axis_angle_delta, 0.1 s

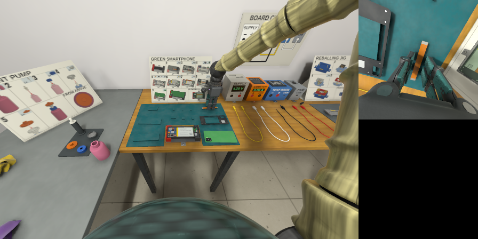R 760 -242 852, 0 0 -100, 100 4 0, 28. Head -3 43. Camera 134 -4 1319, 73 -4 -68, -5 -100 0

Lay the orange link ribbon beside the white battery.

position: 0.0 -0.1 -0.5; rotation: 0.38 -0.83 0.41 0.1
